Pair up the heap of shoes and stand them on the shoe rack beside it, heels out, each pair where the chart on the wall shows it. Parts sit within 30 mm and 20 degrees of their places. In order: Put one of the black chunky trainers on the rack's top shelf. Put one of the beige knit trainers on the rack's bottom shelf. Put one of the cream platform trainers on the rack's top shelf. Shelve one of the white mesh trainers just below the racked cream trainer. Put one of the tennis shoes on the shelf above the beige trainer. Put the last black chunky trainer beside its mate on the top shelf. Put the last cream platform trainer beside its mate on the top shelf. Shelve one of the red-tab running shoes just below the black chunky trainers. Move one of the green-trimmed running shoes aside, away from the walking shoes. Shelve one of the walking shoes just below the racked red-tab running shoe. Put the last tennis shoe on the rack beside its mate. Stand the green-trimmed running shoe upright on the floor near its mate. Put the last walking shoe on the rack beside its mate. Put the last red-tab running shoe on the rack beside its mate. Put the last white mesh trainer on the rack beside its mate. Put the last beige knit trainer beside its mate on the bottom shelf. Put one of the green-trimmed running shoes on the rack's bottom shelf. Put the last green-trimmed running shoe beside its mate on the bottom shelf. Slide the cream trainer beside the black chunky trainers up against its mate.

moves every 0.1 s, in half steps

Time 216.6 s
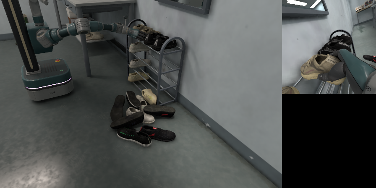C535 R506626661577545545557484419072t529510627i522601626m503594627r485591623l467593608e393597606

R461482480t496501501i500499500m500501499l497502500
R440468467500500500500t496502502i500502499m500503499r500501500l497503499
R427462461t493491500i500506498m500509499r501510499l501508496
R423462459489496506500t491486498i499507498m501508499r502511499l504508496
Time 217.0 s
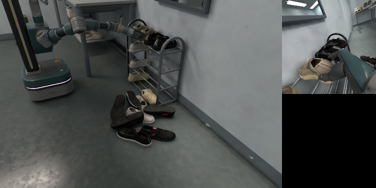C535 R496621654577545545556484419075t525507627i522597627m503597626r485594623l465597606e388592593

R423466462473490517500t491486497r502509499l505506497
R420480465459480526500t494491498m501502500r501504499l503504498
R415506465451472529500t497495499l502502499
R412538468453464528500m500501500
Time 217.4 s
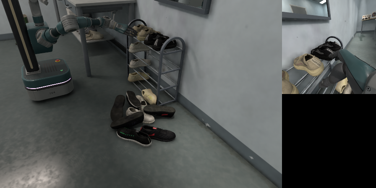C535 R478619645564566539569473432095t516492624i521601626m504603626r487603622l471602604e378586579

R412564474458456524500t499499500
R411584479464450519500
R413594485470446511500
R417600490477444503500
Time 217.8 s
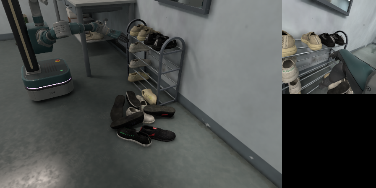C535 R460635640542583536589469468096t515491624i521601626m504604626r487603622l471602603e370594562

R420604493481442495500
R422604499485442484500
R426598504488442476500
R431588507492444468500
